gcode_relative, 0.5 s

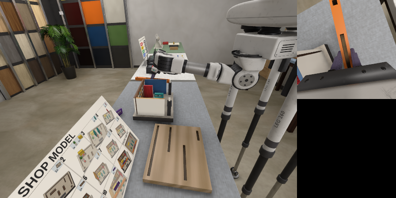R 556 -565 109, 31 -18 -93, -50 -86 0, 26. Base. Camera 778 530 549, -14 -86 -49, -98 19 -5

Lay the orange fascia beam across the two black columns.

G91 G1 X-6.5 Y32.2 Z86.7 A0.0 B-0.1 C-20.8 S19.7
